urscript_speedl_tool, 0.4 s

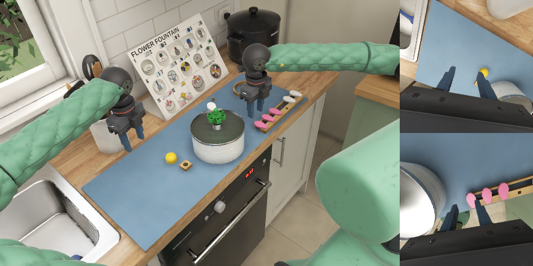R 128 701 877, 0 100 0, 74 0 67, 39. L -263 639 696, 0 100 -1, 51 0 86, 50. Camera 799, -6 67 74, 100 10 0

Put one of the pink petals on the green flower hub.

speedl(in_tool([-0.016, 0.026, 0.068, 0.01, 0.01, -0.08]), a=5) # right
rq_move(165) # right
speedl(in_tool([-0.001, 0.002, 0.000, 0.00, 0.00, 0.00]), a=5) # left
rq_move(139) # left
